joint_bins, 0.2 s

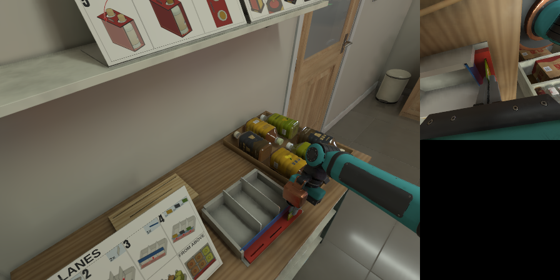R joints 44 -14 123 25 83 -119, 408 -211 54, 16 42 -89, -93 36 0, 1. Camera 392 309 769, 43 -65 -63, -86 -50 -7

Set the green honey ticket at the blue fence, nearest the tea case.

132 130 130 134 130 122 0
